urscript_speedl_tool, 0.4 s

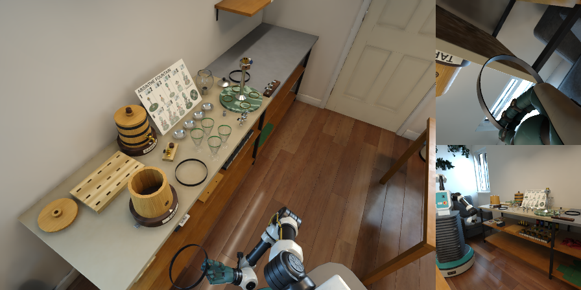R -13 1057 325, -43 -90 12, -91 42 -6, 0, tips 14 40 123, 23 50 124, 6 50 124, -10 43 56, -22 42 51. Base. Camera 1857, 2 74 68, 100 -3 0

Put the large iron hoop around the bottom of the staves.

speedl(in_tool([-0.039, 0.004, 0.083, 0.34, 0.01, 0.01]), a=5)
rq_move(255)
set_thumb([0.000, 0.000, 0.000])
set_index([0.000, 0.000, 0.000])
set_middle([0.000, 0.000, 0.000])
set_ring([0.000, 0.000, 0.000])
set_little([0.000, 0.000, 0.000])
set_base([0.000, 0.000, 0.000])
